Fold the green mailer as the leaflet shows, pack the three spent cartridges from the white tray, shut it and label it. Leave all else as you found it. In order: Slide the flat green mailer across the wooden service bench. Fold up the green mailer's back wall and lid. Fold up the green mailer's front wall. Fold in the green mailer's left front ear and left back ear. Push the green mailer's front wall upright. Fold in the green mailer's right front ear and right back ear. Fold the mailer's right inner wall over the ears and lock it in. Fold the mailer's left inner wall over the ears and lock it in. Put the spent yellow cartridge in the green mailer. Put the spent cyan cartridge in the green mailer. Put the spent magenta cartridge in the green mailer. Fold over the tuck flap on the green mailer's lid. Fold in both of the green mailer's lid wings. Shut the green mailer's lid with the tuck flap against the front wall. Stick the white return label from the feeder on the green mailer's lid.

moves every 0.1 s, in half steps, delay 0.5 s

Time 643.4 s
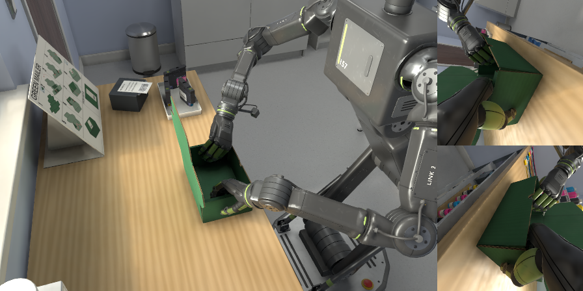C542 R488703464444582489520500402003t515530623i522548624m505550625r488552621l472552609e531652563 L497700409444582490516500401003t516452622i521433624m504434624r488436621l473435609e596668369

L501532502500484500500t498477488i500514496m501508497l500501500
L502530499t507467479i499517495m501509497r501503500
L502528499498496497500
hold
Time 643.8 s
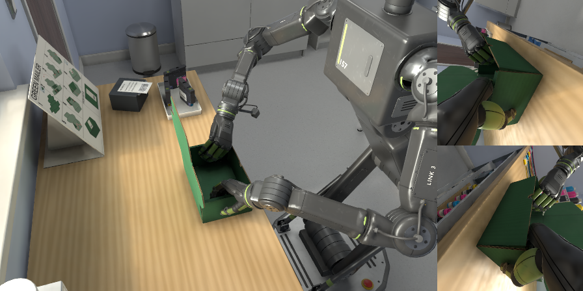C542 R488703464444582489519500402003t515530623i522548624m505550625r488552621l472552609e532652563 L497700409444582490518500402003t515452622i521433624m504434624r488436621l473435609e596668369

hold
L500532503t505474486i500512496m500507498r500504499l500501500
L497536507t502491496i500504499m500502499r500501500
L498540511t500501500i500499500m500499500r500499500l500499500
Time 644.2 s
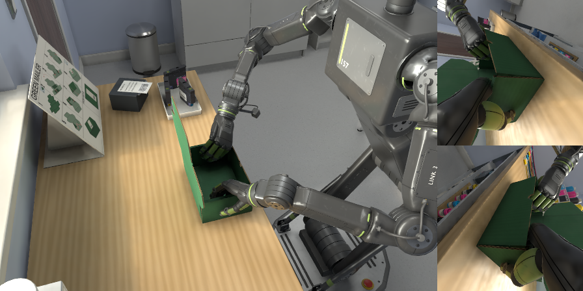C542 R488703464443582489519500402003t515530623i522548624m505550625r488552621l473552609e532652563 L497701409443581485527501404003t513453622i521435624m504434624r487434621l472434609e599671371

L497542512t501501500i500497500m500497500r500497500l500498500
Lm500497500r500499500l500499500
Li500501500m500502500r500503500l500501500
R502508499500502500500 Lt503494498i500505500m500506500r500505500l500502500
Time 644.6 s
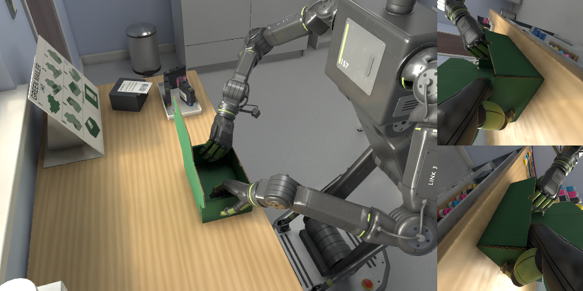C542 R488703464443582489519500402003t515530623i522548624m505550625r488552621l473552609e532652563 L497701409443580484528501404003t513453622i521435624m504434624r487434621l472434609e599671371

Lt503493497i500508500m500506500
Lt504492497m500504500
Lt504490497
Rt504527490i498489494m500489494r501494497l501497499 Lt505501500i500498501m500503501r500505500l500505500
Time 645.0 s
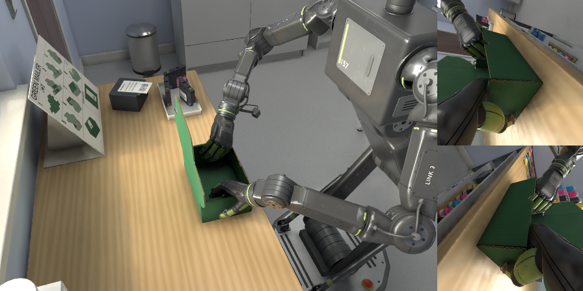C542 R488703464444582489519500402003t516530623i522548624m505550625r488552621l473552609e532652563 L496703411445582485528501404013t511461624i521433624m504432624r487432621l472432609e598672373

R498506501t501510497i499496498m500496498r500498499l501499500 L501522502t505502501i500496501
R497504502t500499500i500501500m500501500r500501500l500501500 L501518502498500501500t504502501m500503501r500505500l500505500
R497500502500500500500t500497500i501503500m501503500r500503500l501503500 L502516499t502501500m500505500r500505500l500505500
R496492505t500495500i501505500m501505500r500505500l501503500 L502514496m500505500r501500500l500505500
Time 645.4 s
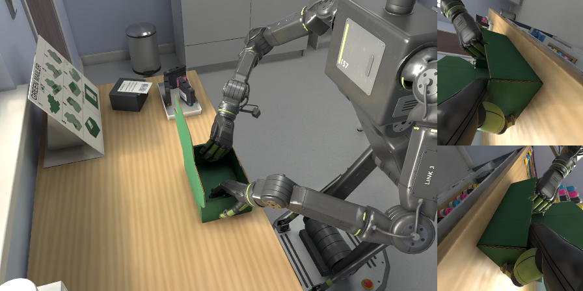C542 R489703464443582489519500402003t515530623i522548624m505550625r488551621l473552609e532652563 L496704411445582485528501404007t511461623i521439624m504438624r487437621l472434609e597672373

R496474505t500487500i501524501m501520499r499523501l501519500 Lt501495499i500502500m500500499r500501500l500501500
R498454504t500492501i500523500m500521499r499520499l501521499 L502512496497500502500t502487496i500506498m500501498r500502499
R502428503t500498501i499516500m499515500r501511499l501513499 Lt502480493i500509498m500503498r500503499
R506408505500500497500t500503501i499503500m498503501r501501499l500506499 Lt502480492i500508497m501505498r501503499l501501500
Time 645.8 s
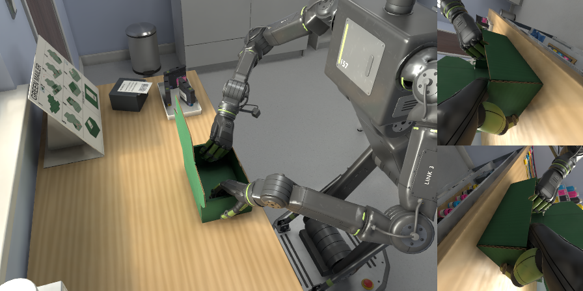C542 R488703464444582489519500402007t515529623i521550624m505551625r487553622l472553610e532652564 L496704411446583485528501404011t514464625i521436625m504441625r487441622l472440609e597672373

R514404522506500481500i499498500l499501500 Lr501504499
R520414542509502464500i500497500e476432525 Lt502482493m501506498
R513430555504516465500t500501500 Li500504499l500502499
R498448563499532474500 L503512498500500503500r500504498
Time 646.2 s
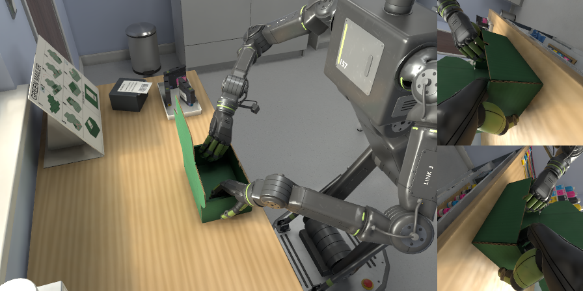C542 R488698465444582489519500402034t515519624i522569625m506568625r487571622l473569610e531650565 L496704411446583485528501404008t515463624i521438625m504442625r487442622l472442609e597672373

R484462566493546483500
R475470565490554490500 Ll500501500
R476478552492546496500
R480484537494534499500e528520515
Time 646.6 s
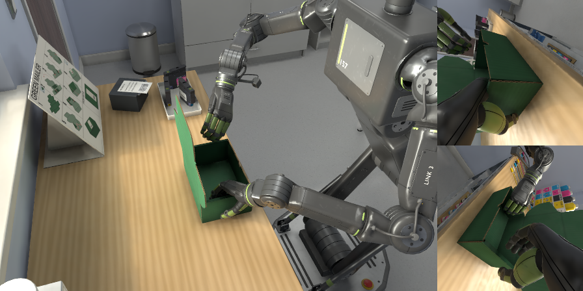C542 R490679470455589493518501402035t515522625i521572625m504571626r488572621l473574609e527640569 L496704411446583485528501404005t515462624i521442623m505442625r488442622l473442609e597672373

R482490530496526501500e534564495
R483492532494526499500e536582481
R476492542494534499500e541594471
R468492558493544497500e543604454
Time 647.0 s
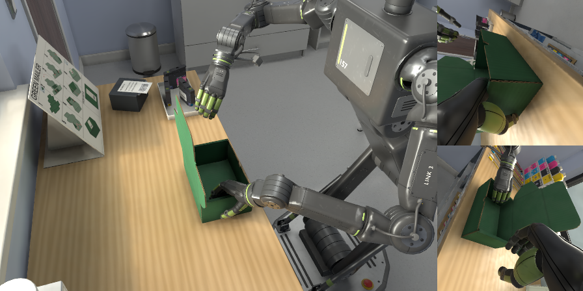C542 R488670485467594501486496401034t515522625i521571625m504571626r488572621l473574609e532632578 L496704411446583485528501404005t515462624i521442624m505442625r487442622l472442609e597672373

R458494572492550496500e541596444
R452500581491550491500e527570449
R448508589491546484500e510546456
R442514594490544483500e498530462 Lt501482493
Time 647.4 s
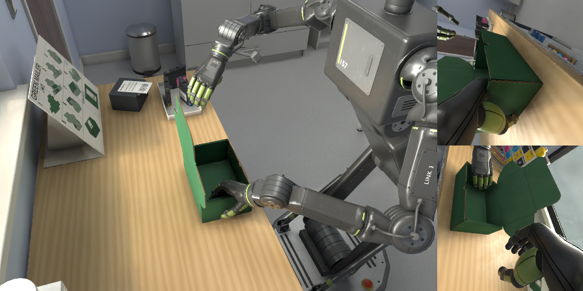C542 R484668493468595503464491407034t515522625i521571625m504571626r488572621l473574609e539642579 L496704411446583485528501404005t515462624i521442624m505442625r487442622l472442609e597671373

R434520597491544484500e488518467
R429526600491546484500e480506472 Ll501502500
R427532604490546483500e471498477
R422538608490544483500e463488480
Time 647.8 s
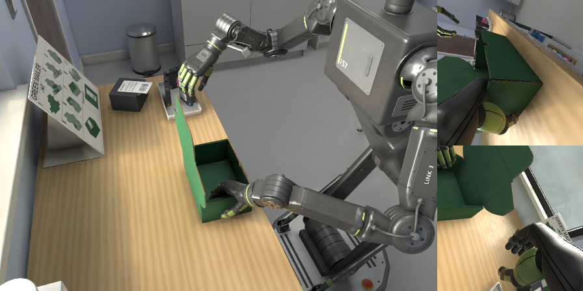C542 R475667508474596507433487426033t515522625i521571625m504571626r488572621l473574609e548661569 L496704411446583485528501404005t515462624i521442624m505442625r487442622l472442609e597671373

R433536592492536486500e462484485 Ll500501499
R463518549496520495500
R489502513
hold
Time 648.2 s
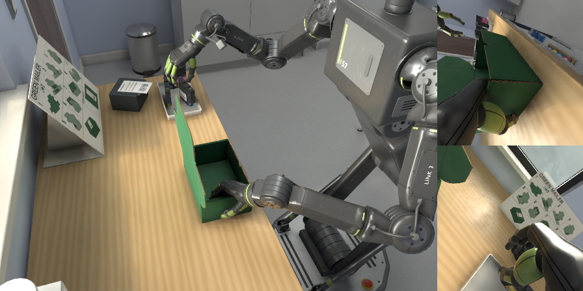C542 R462672530490599505411493454033t515522625i521571625m504571626r488572621l473574609e546665562 L496704411446583485528501404005t515462624i521442624m505442625r487442622l472442609e597671373

hold
Ll501501500
hold
hold
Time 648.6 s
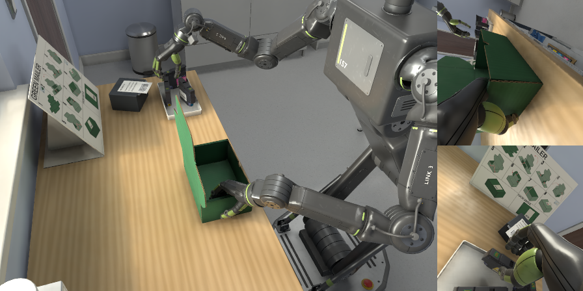C542 R449679548501600499402501479033t515522625i521571625m504571626r488572621l473574609e539663559 L496704411446583485528501404005t515462624i521442624m505442625r487442622l472442609e598672373

R500496497
hold
hold
R493512497
R488528497
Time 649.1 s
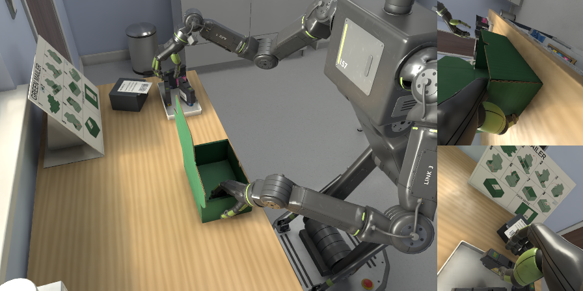C542 R449679548500600500402500479033t515522625i521571625m504571626r488572621l473574609e539663559 L496704411446583485528501404005t515462624i521442624m505442625r487442622l473442609e597672373

R490534497
R498532497
R502532499
R502530499
R502528499
R502526499
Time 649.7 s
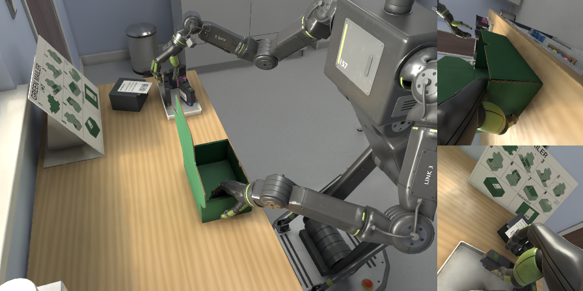C542 R447682548500600500402500478033t515522625i521571625m504571626r488572621l473574609e539663558 L496704411446583485528501404005t515462624i521442624m505442625r487442622l473442609e597672373

R502514499
R503504498
hold
hold
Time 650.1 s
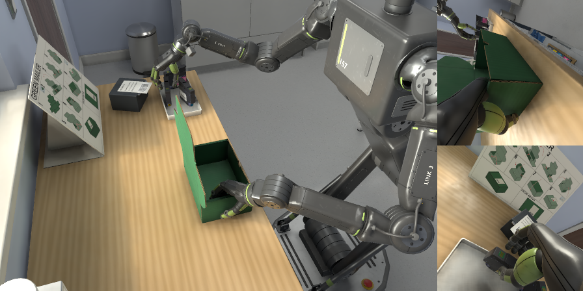C542 R447689548500600500402500478033t515522625i521571625m504571626r488572621l473574609e540665557 L496704411446583485528501404005t515462624i521442624m505442625r487442622l473442609e597672373

Li499504498l499501500
hold
R502496499
hold
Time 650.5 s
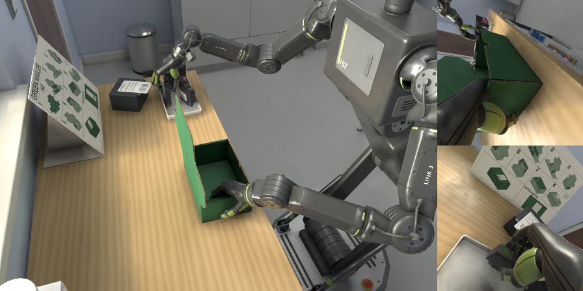C542 R447693548500600500402500478033t515522625i521571625m504571626r488572621l473574609e542666556 L496704411446583485528501404005t515462624i521442624m505442625r487442622l473442609e597672373

hold
Rt500506500i500496501m500494500r500496500l500495500
hold
Ri500495500m500494500r500496500l500495500
Rt500505500i500493500m500494500r500496500l500495500
Rt499505500i500493500m500494500r500496500l500495500
Ri500494500m500494500r500496500l500495500
Rt500501499i500497499m500499499r500494500l500493500
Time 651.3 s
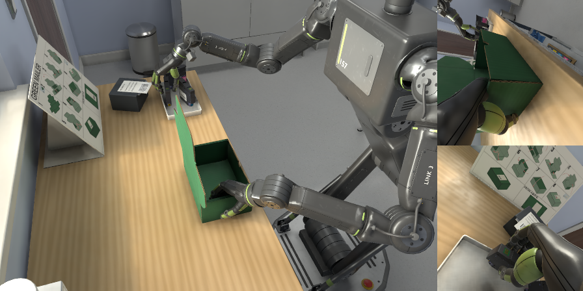C542 R447693548500600500402500478028t515525625i521569626m504568626r488570621l473571609e542666556 L496704411446583485528501404005t515462624i520442623m505442625r487442622l472442609e597672373

Rt501508497i499495498m500498498r500491500l500493500
Rt502516495i499493497m500497498
Rt502519494i499491497m500496498
Rr500498499
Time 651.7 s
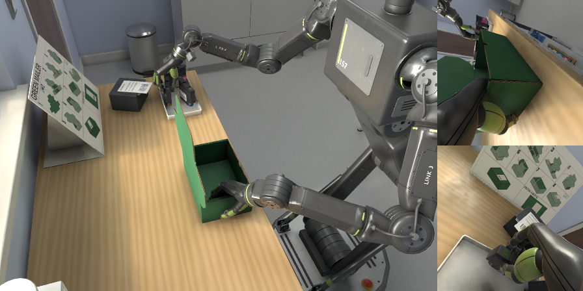C542 R447693548500600500402500478016t515530625i521562626m504561626r488565621l473565609e542666556 L496704411446583485528501404005t515462624i520442623m505442625r487442622l472442609e597672373

Rt500517495i500490497r500498499 Lt501483494m499506497l501501499
hold
hold
hold
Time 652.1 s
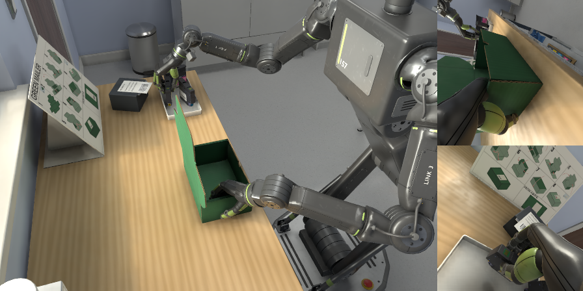C542 R447693548500600500402500478014t516531624i521561626m504560625r487558622l473558609e542666556 L496704411446583485528501404005t515462624i520442623m505442625r487442622l472442609e597672373

R504468499500502500500
R509436499
R513404501
R514388502e471474504
R517402503499500508500e483488497
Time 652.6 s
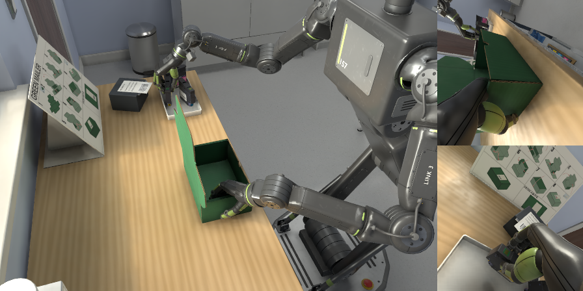C542 R447693548500600500402500478014t516532624i521561626m504560625r487558622l473558609e542666556 L496704411446583485528501404005t514462624i520442623m503442625r487442622l472442609e597672373

R520430500495500521500e512510499
R522456499493500535500e541534495
R522470496492500543500t499516494m500497499r501497499e556554472
R525478494489502547500e561564448
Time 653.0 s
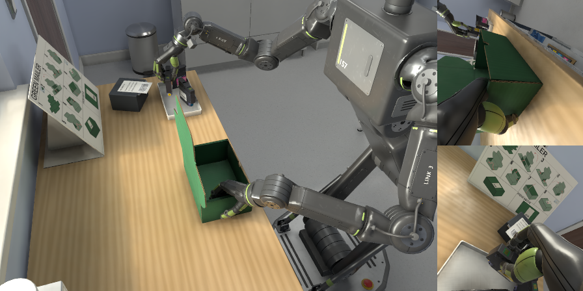C542 R449675548500600500402500480014t516532624i521561626m504560625r487558622l473558609e538662558 L496704411446583485528501404005t514462624i520442623m503442625r487442622l472442609e597671373

R527484490491502549500e563564430 Lr501504499l499500500
R528488487491502549500e564558422
R527490486491502549500e570548430
R527494483491502549500e581536452
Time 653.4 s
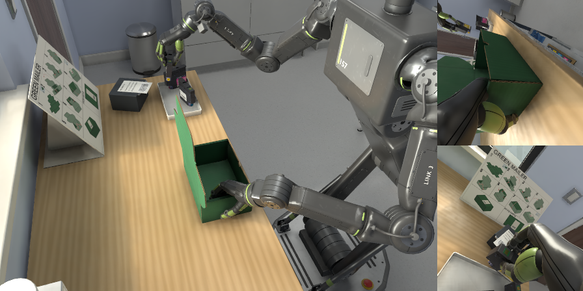C542 R452664548480598496404480480014t516532624i521561626m504560625r487558622l473558609e542665558 L496704411446583486528501404005t514462624i520442623m503442625r487442622l472442609e597672373

R528498480491500549500e590528467
R527500476492500550500t498516495e593518485
R525502477491502546500e591506516 Lt501483493l501502500
R515502487493502527500e560498526
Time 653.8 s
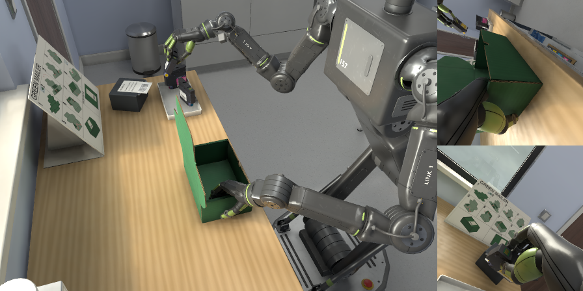C542 R456661546446584489418445484014t516532624i521561626m504560625r488558622l473558609e555679544 L496704411446583486528501404005t514462624i520442623m503442625r488442622l471442609e597671373

R504502495
hold
hold
Li501504499l500501500
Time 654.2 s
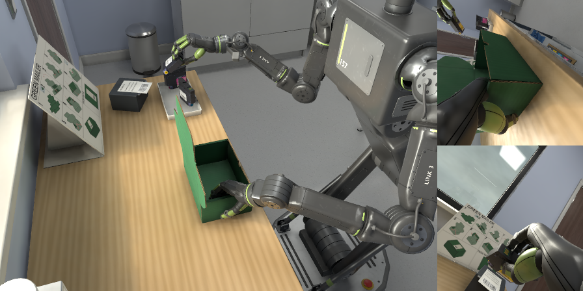C542 R461659541420557485444418489014t516532624i521561626m504560625r488558622l473558609e574685536 L496704411446583486528501404005t514462624i520442623m503442625r488442622l471442609e597671373

hold
hold
R500500497 Lt500483494
hold
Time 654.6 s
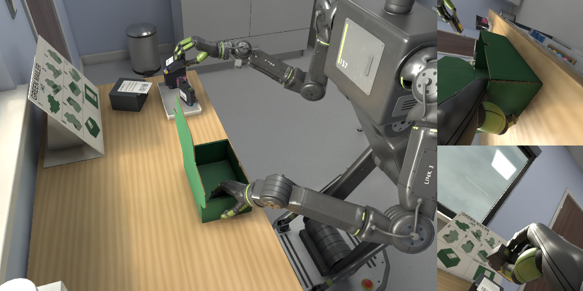C542 R462659540415551484450414491014t515532624i521561626m504560625r488558622l473558609e581685539 L496704411446583486528501404005t514462624i520442623m503442625r488442622l472442609e597671373

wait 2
R508470477502496516500e514496522
R516444454504492529500e521492536
R521436448503494532500e518492529
R523436449501496532500 Lr501505498
R525442452497498527500r500496498 Li499504499
R526454457494502522500e510508473
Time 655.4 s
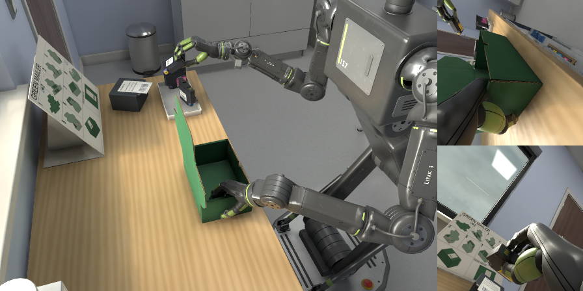C542 R462659540415551484450414491014t515532624i521561626m504560625r488558622l473558609e581685539 L496704411446583485528501404005t514462624i521442624m503442625r488442622l472442609e597671373

R522468462492504513500e514498502 Lr500504498
R520482466494506505500e514470581
R520500466494504495500e504454615 Lt501483494
R519524464496502484500e497454598 L502512499
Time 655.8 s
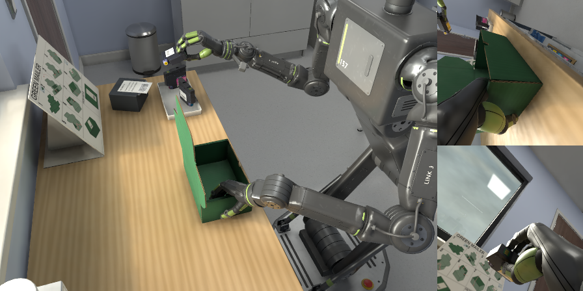C542 R466644529406528481474404488014t515532624i521561626m504560625r488558622l473558609e586683544 L496704411446583485528501404005t514462624i521442624m503442625r488442622l472442609e597671373

R518546457500500473500
R520558449504496468500 Ll501501499
R527564449508490467500
R531560448509488469500
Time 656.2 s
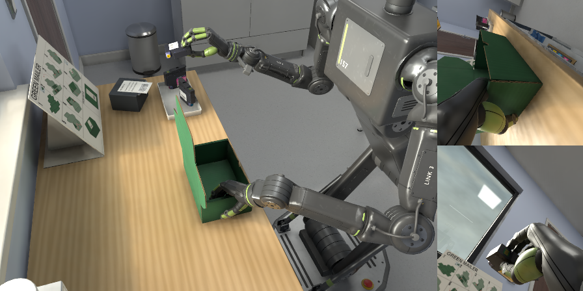C542 R470638522404520482481402493014t515532624i521561626m504560625r487558621l473558609e588681550 L497704411446583486528501404005t514462624i520442624m503442625r488442622l472442609e597671373

R529544437508488470500
R523524426508492470500
R520512414511496470500e411506483
R518504401511498470500e407528443
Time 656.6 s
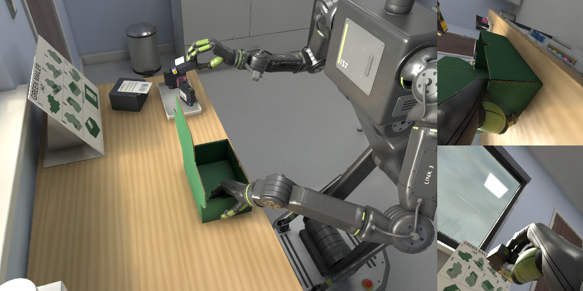C542 R475648513409536482464407494014t515532624i521561626m504560625r487558621l473558609e586672568 L497704411446583485528501404005t514462624i520442624m503442625r488442622l472442609e597671373

R516502392508498470500m501498500e411546404 Ll500501500
R517502390508498470500e421548377
R515504391509500471500e431540367
R513504395507500473500
